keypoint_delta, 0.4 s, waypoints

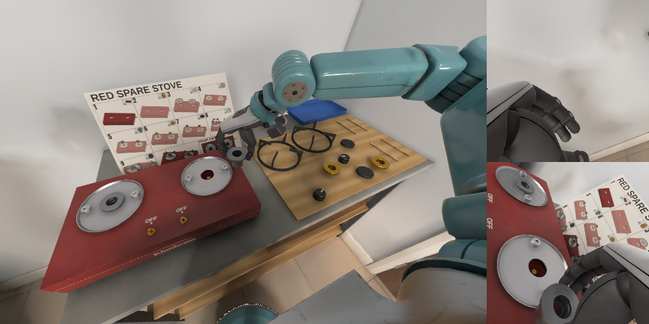R -18 297 322, 1 100 0, -93 0 37, 49, tips 15 15 124, 24 78 125, 7 79 125. L -651 269 121, 0 100 0, 65 0 -76, 22, tips 15 -28 124, 23 -65 125, 7 -65 125. Base. Head -23 46. Camera 1275, 0 72 70, 100 0 0

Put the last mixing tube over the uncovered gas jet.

R412508491485501506512500495t500513498i499494499m500493498 L500500500503500496497500503t500500500i500500500m500500500 B500500500 E501500
